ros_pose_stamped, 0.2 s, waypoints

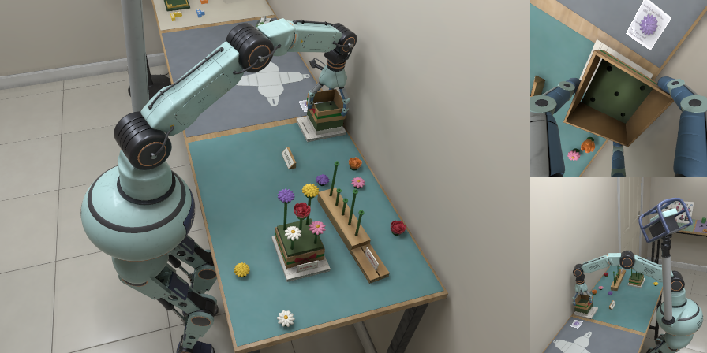R 517 388 964, -6 3 -100, 96 29 -5, 120, tips 0 -66 147, 60 34 147, -60 34 147. Base. Camera 316 -913 1944, -1 69 -72, 100 1 -1
pose: {position: {x: 0.5172, y: 0.3879, z: 0.9641}, orientation: {x: -0.598, y: -0.801, z: 0.004, w: 0.034}}
gripper: {position: 0.1199}
thumb: {thumb_x: 0.0000, thumb_y: -0.0658, thumb_z: 0.1474}
index: {index_x: 0.0601, index_y: 0.0344, index_z: 0.1469}
middle: {middle_x: -0.0600, middle_y: 0.0336, middle_z: 0.1468}
base: {forward: 0.0000, left: 0.0000, turn_left: 0.000}

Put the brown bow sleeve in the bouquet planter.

pose: {position: {x: 0.5157, y: 0.3886, z: 0.9601}, orientation: {x: -0.598, y: -0.801, z: 0.001, w: 0.015}}
gripper: {position: 0.1050}
thumb: {thumb_x: 0.0000, thumb_y: -0.0659, thumb_z: 0.1475}
index: {index_x: 0.0577, index_y: 0.0336, index_z: 0.1474}
middle: {middle_x: -0.0573, middle_y: 0.0329, middle_z: 0.1473}
base: {forward: -0.0002, left: 0.0001, turn_left: 0.000}
